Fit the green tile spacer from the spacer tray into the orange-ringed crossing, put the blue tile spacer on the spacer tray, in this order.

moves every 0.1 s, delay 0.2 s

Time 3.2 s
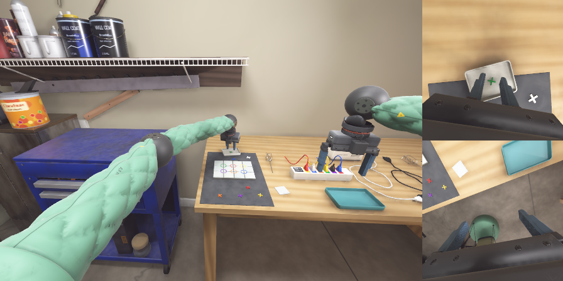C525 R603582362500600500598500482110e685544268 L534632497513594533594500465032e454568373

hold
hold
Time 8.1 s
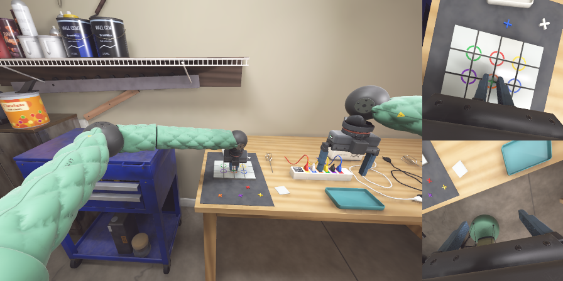C525 R603582363500600500598500482110e685544268 L531632440502594535600501494019e415557372

hold
L500499500
L500501501
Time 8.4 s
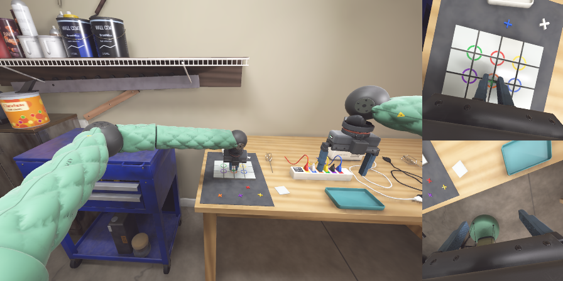C525 R603582363500600500598500482110e685544268 L531632440502594535600501494019e415557372

L500502500501499499500
L500502499
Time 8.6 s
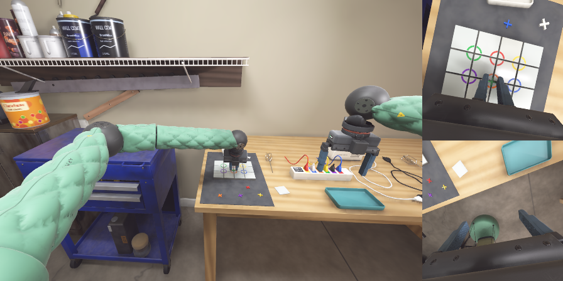C525 R603582363500600500598500482110e685544268 L531632441502594535600501494019e415557372

L499502499
L499501500
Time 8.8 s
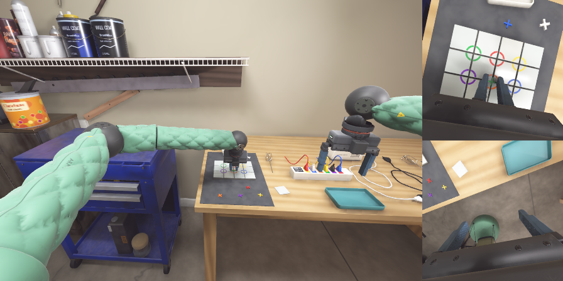C525 R603582363500600500598500482110e685544268 L531633441502593536600500495019e415558372

hold
hold
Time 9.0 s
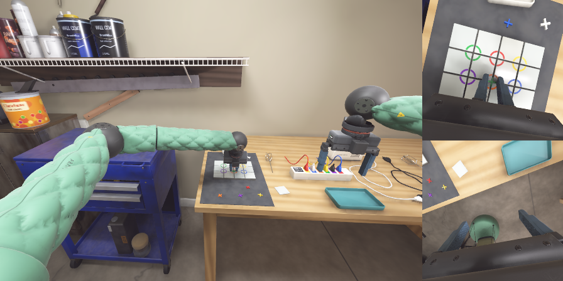C525 R603582363500600500598500482110e685544268 L531634441502593536600500495019e415558372

L499499499500500500510
L499499499500500500509e506502501
Le506502501
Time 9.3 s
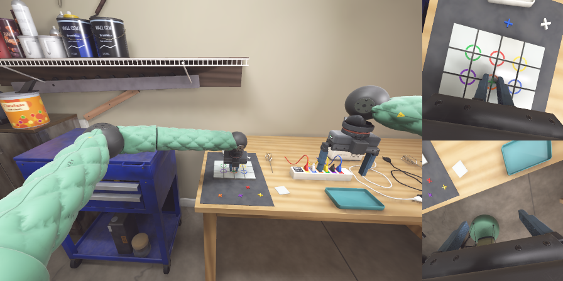C525 R603582363500600500598500482110e685544268 L531634441502593536600500495019e415558372

hold
hold
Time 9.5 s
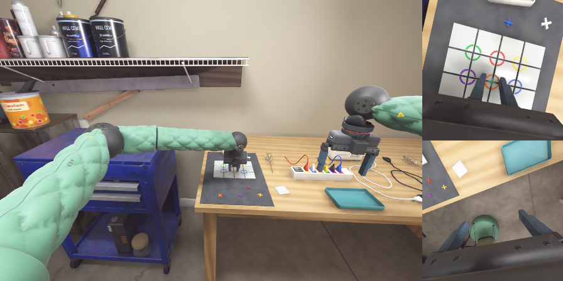C525 R603582363500600500598500482110e685544268 L531634441502593536600500495028e415558372

hold
hold
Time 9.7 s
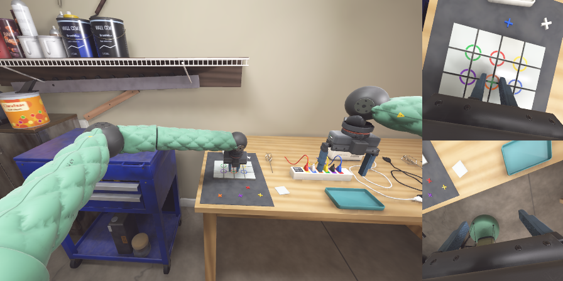C525 R603582363500600500598500482110e685544268 L531634441502593536600500495028e415557372

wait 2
L499495500
L499491501
L500486503499499500500
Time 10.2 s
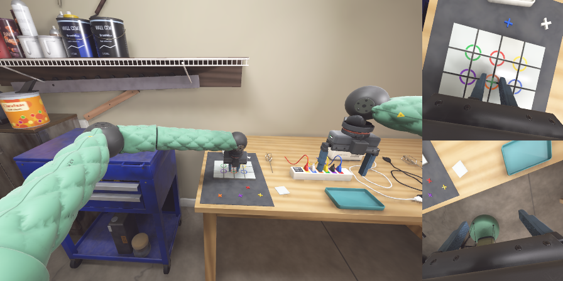C525 R603582363500600500598500482110e685544268 L531633441502593536600500495028e415557372

L500482507498496499504
L501480515496492498500
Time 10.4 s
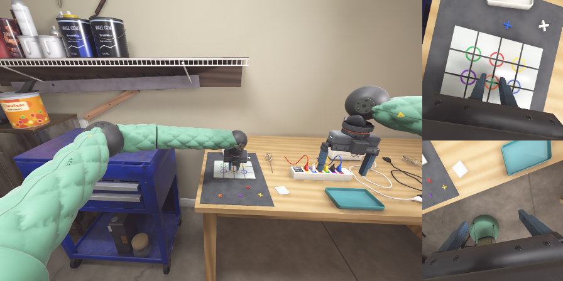C525 R603582363500600500598500482110e685544268 L531631442502594535600500495028e416556372

L501481523494488498500e525500504
L502485530493485498500e534502505
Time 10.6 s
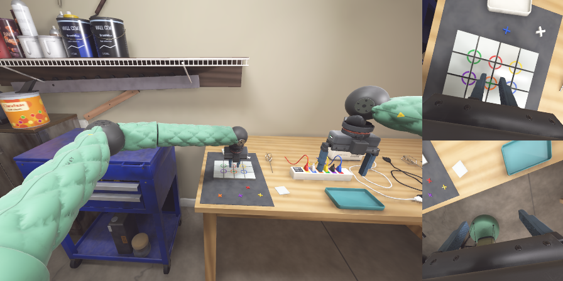C525 R603582363500600500598500482110e685544268 L532627445501594533600498501032e418556372

L503489534493484498500e540507505
L503496534492484497500e545511505
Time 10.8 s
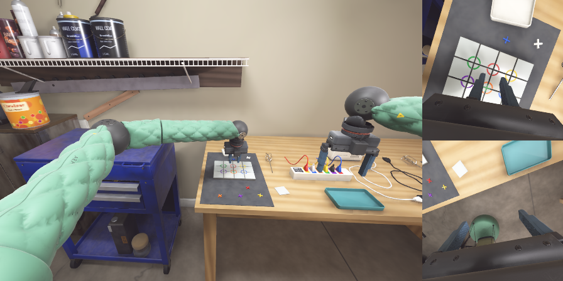C525 R603583363500600500598500482110e685544268 L533624452499596527599497513032e424555373

L503499535492483497500
L502505532492483497500
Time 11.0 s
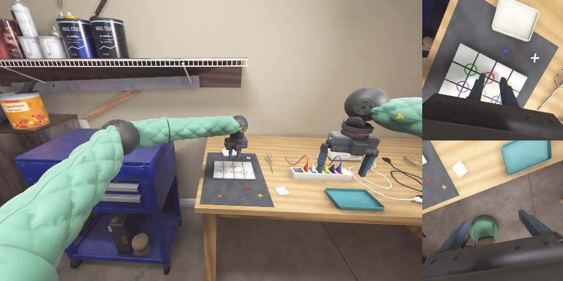C525 R603583363500600500598500482110e685544268 L533623457498597523598497522032e427556373

L502508528492483497500
L501512521493483498500
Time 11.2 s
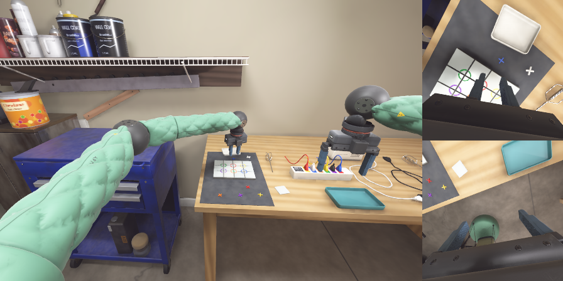C525 R603582363500600500598500482110e685544268 L534623467498599514593497537032e440558374

L501513515493484498500
L500514508494487498500
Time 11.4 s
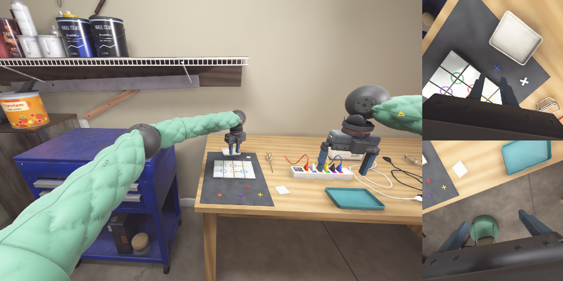C525 R603582362500600500598500482110e685544268 L535626472498600507587498549032e449561374

L499512503496490498500
L499509500498494499500
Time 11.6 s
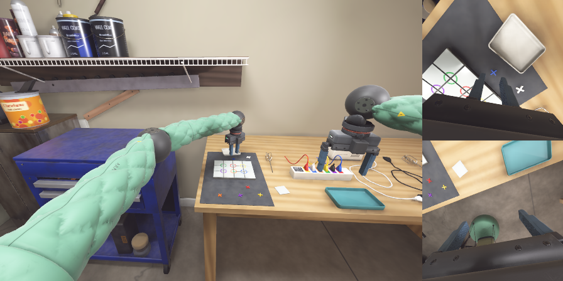C525 R603582362500600500598500482110e685544268 L535630474499600502582499558032e455564373

L499505499500497500500
hold
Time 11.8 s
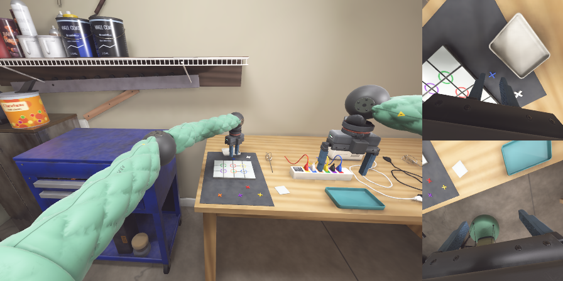C525 R603582362500600500598500482110e685544268 L535632475500600500578500562032e457566373

hold
hold
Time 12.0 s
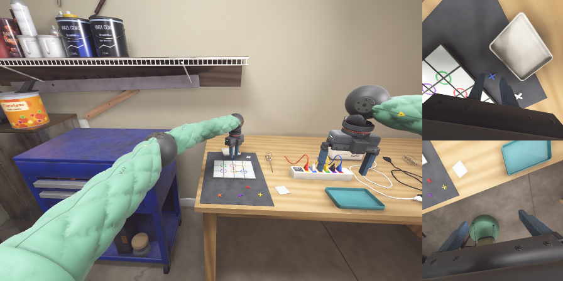C525 R603582362500600500598500482110e685544268 L535633475500600500578500563032e458566373

hold
hold
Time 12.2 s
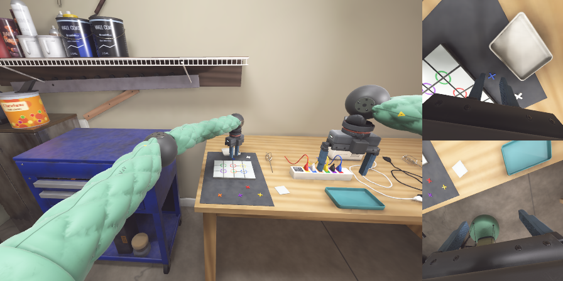C525 R603582362500600500598500482110e685544268 L535633475500600500578500563032e458566373

hold
hold
L497498498
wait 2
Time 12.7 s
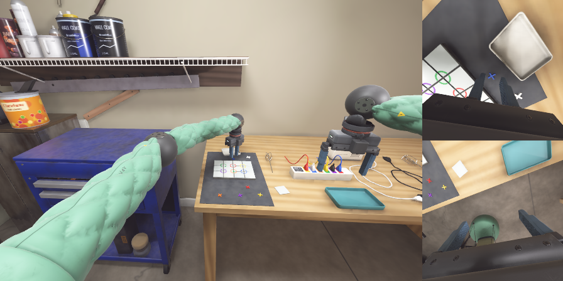C525 R603582362500600500598500482110e685544268 L535633475500600500578500563032e458566373

hold
L499502497
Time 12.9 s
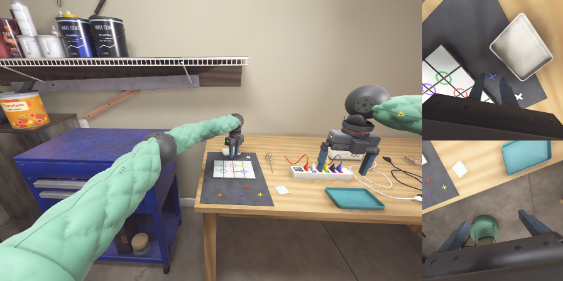C525 R603582362500600500598500482110e685544268 L535633475500600500578500563032e457566373

L500506497499500500497
L500508497
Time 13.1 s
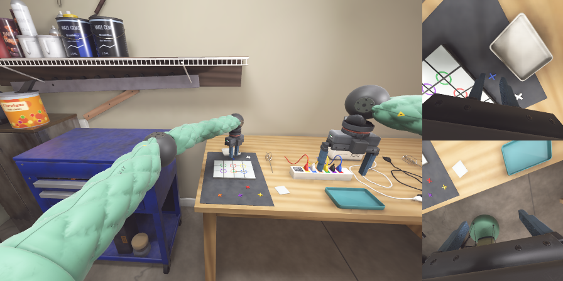C525 R603582362500600500598500482110e685544268 L535633475500600500578500563032e457567373

L500507497500501499500
L498505498
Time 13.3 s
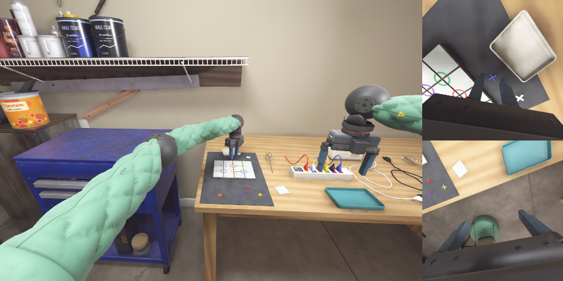C525 R603582362500600500598500482110e685544268 L535635475500600499578501563032e458567373

L498503498500500500497
hold
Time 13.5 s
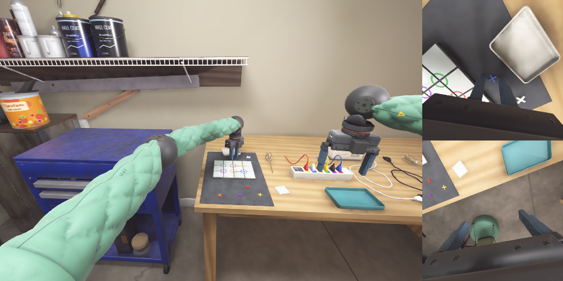C525 R603582362500600500598500482110e685544268 L535637474500600500578500562029e458569373

L500499498500500500497
hold
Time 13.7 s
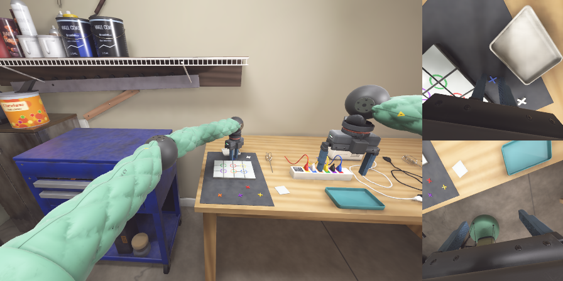C525 R603582362500600500598500482110e685544268 L535638474500600499578500562026e458569373

L499499498500500500497
hold
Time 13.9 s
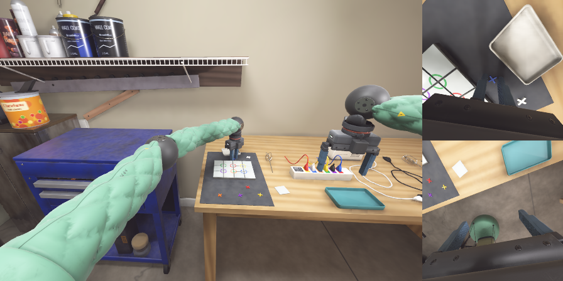C525 R603582362500600500598500482110e685544268 L536638474500600499578500562023e459569373

L498498498500500499497
hold
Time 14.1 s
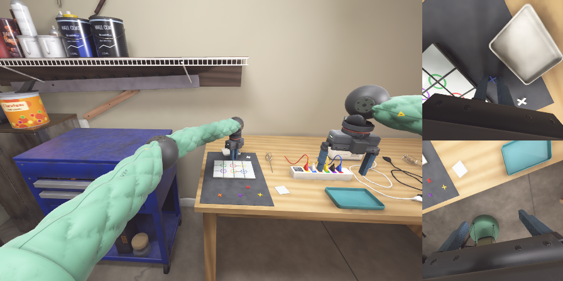C525 R603582362500600500598500482110e685544268 L536638474500600499578501562020e459569373

L498498498500500500497
hold
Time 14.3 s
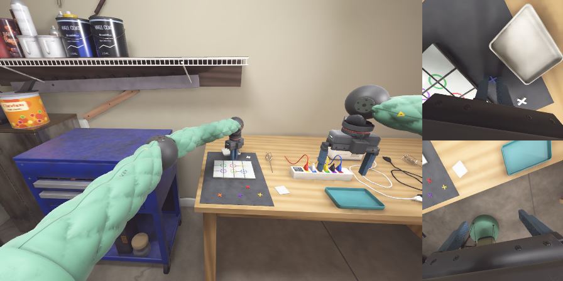C525 R603582362500600500598500482110e685544268 L535638474501600499578500563017e458569373

hold
hold
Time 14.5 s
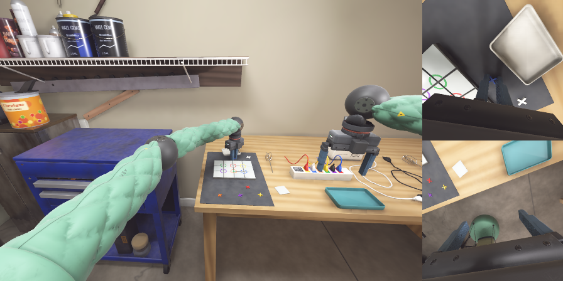C525 R603582362500600500598500482110e685544268 L535638474500600499578500562016e458569373

hold
L499496498
L499493499e520500496
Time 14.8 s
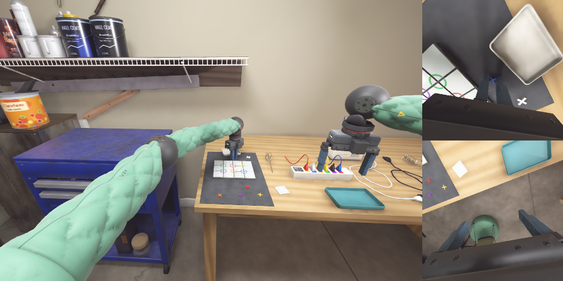C525 R603582362500600500598500482110e685544268 L535638474500600499578500562016e458569373

L498488500502502500500e517497498
L498484502503505501500e517497497
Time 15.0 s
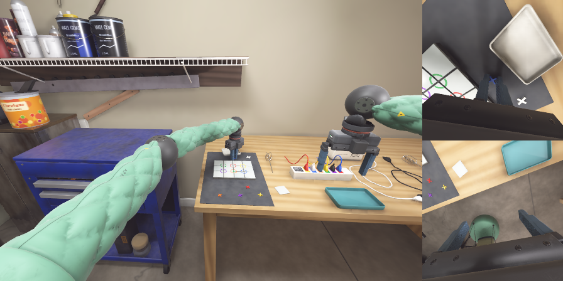C525 R603581362500600500598500482110e685543268 L536636474500600499578500562016e458568373

L497481506504509501500
L496481511506513502500
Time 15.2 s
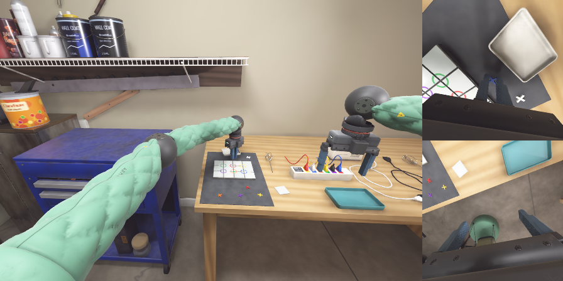C525 R603583362500600500598500482110e685544268 L535635475500600501580499560016e457567373

L495480517507515503500
L495486519507516503500
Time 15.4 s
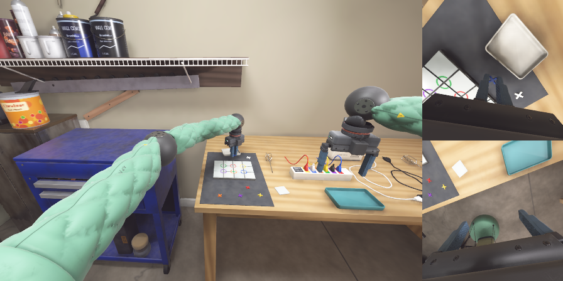C525 R603582362500600500598500482110e685544268 L535630478499600506586498552016e458564373

L494492521507516503500
L493498521507516502500
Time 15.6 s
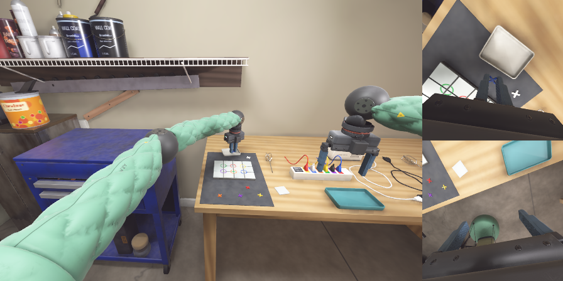C525 R603582362500600500598500482110e685544268 L534627482497599511591498541016e460563373

L495503518508516502500
L496506513508515503500
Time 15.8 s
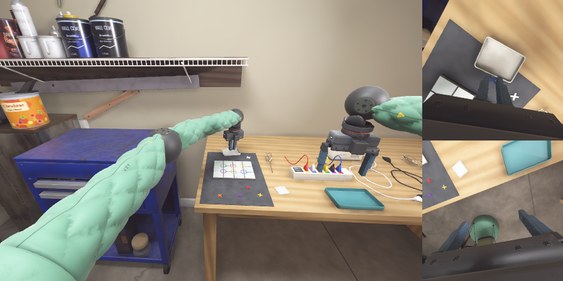C525 R603582362500600500598500482110e685544268 L533627488497599516596498529016e463563372

L497508508507513503500
L498508504505511501500
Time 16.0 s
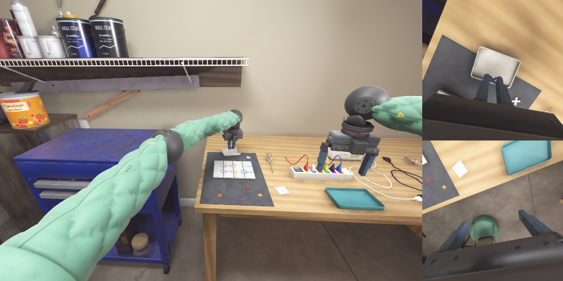C525 R603582362500600500598500482110e685544268 L532629491497598522598499518016e463564372

L498505501504507501500
L498503499502503500500
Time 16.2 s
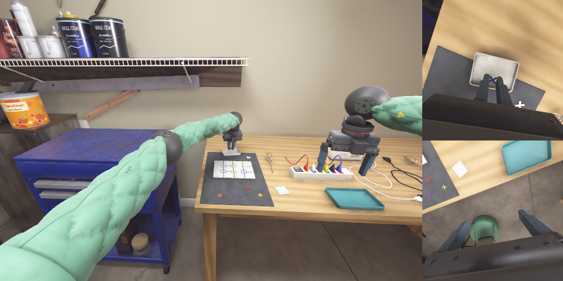C525 R603582362500600500598500482110e685544268 L532631493498597526600499509016e462565372

L499500498501501500500
hold
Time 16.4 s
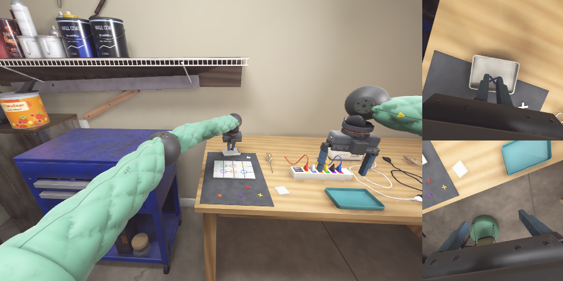C525 R603582362500600500598500482110e685544268 L532632493499596528600500506016e461566373

hold
hold
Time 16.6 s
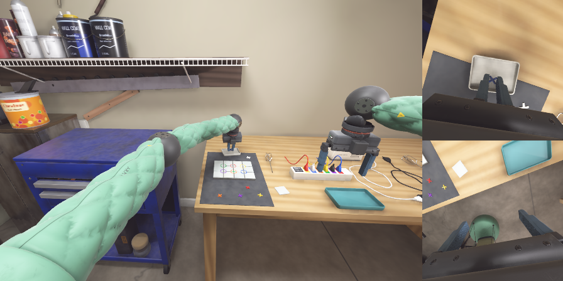C525 R603582362500600500598500482110e685544268 L533632493498596528600500506016e461566373

L498501497
L498505497
L498507498
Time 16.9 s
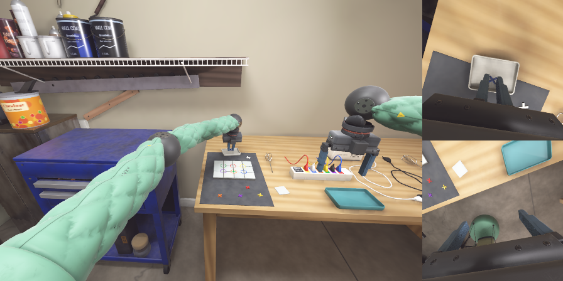C525 R603582362500600500598500482110e685544268 L532632493498596528600500506016e460566373

L498506498e526508496
L499503498e526506496
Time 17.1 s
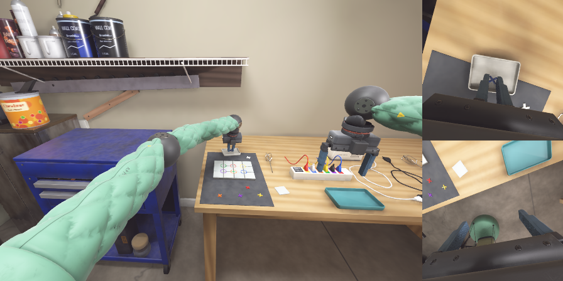C525 R603582362500600500598500482110e685544268 L532634493498596528600500506016e461568373

L499500497e524509496
Re498505505 L499501497e524512497
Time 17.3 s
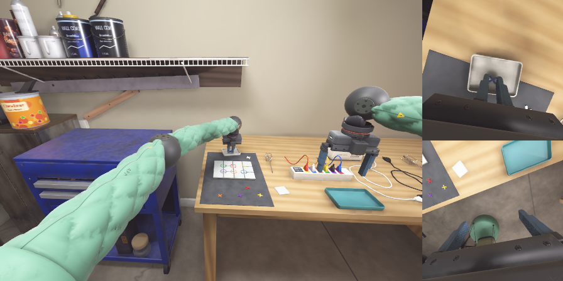C525 R603583362500600500598500482110e685544268 L532637493498596528600500506016e461568372

hold
hold
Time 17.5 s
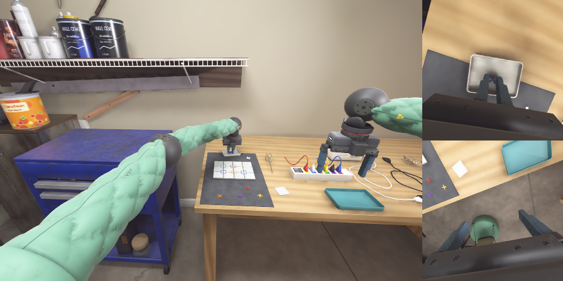C525 R603584362500600500598500482110e685544268 L532638493498596528600500506016e461569372

hold
L498498497
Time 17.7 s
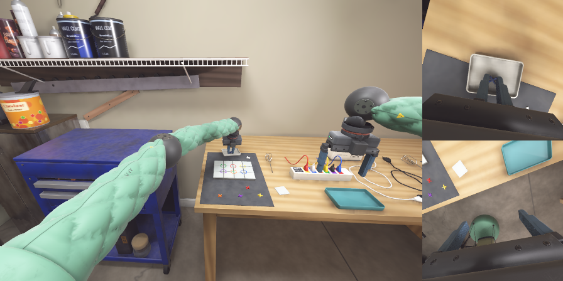C525 R603582362500600500598500482110e685543268 L532636493498596528600500506016e462567373

hold
L498497498500500500512
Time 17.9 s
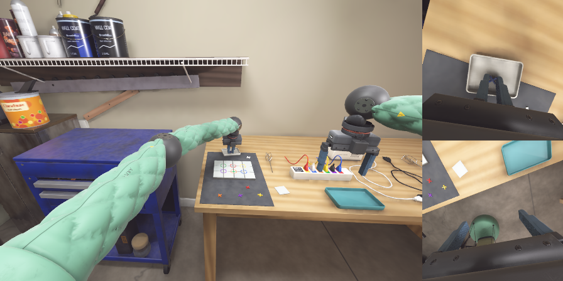C525 R603582362500600500598500482110e685543268 L532636493498596528600500506016e462567372

hold
hold
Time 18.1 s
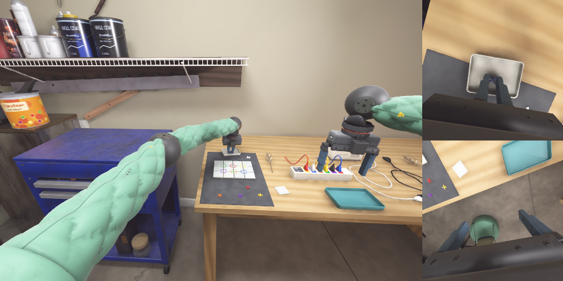C525 R603582362500600500598500482110e685543268 L532636493498596528600500506016e461567372

hold
L498496497
